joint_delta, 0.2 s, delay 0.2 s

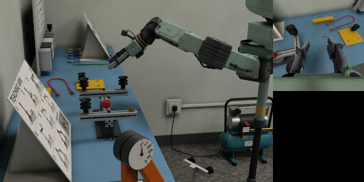R joints -46 108 76 118 112 70 -67, 792 -166 1030, 74 -20 -65, -26 -97 0, 56. Torso joints 618. Base. Camera 956 1459 1452, -15 -94 -32, -99 16 1

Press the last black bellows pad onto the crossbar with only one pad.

R665500570384549510461500 B500500500
